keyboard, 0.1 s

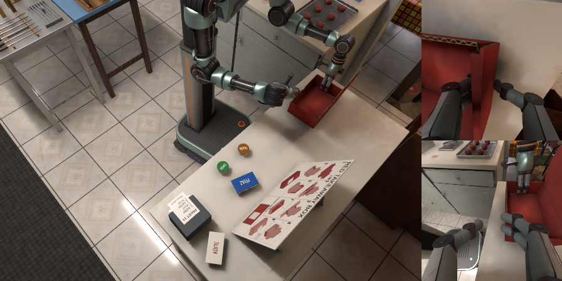R 349 1037 851, 43 62 66, 83 2 -55, 30, tips 0 -24 145, 12 23 146, -12 23 146. L 577 1163 954, -7 97 -25, 61 24 75, 3, tips 0 9 141, 12 -11 143, -12 -12 144. Base. Camera 2024, 1 87 49, 100 -1 0

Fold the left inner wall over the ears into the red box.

R> x1 L> d1 w1 k1 x3 thumb 0 -1 -1 index 0 1 -1 middle 0 2 -2
